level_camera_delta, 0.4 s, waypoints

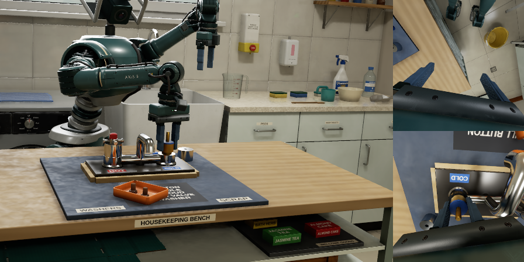R -61 372 1570, -1 100 1, -79 -1 -61, 37. L 42 181 2053, 0 100 0, 31 0 95, 110. Base. Camera 458, 1 20 98, 100 -6 0

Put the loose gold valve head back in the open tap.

R500503500500513500464 L500500500 B500500500
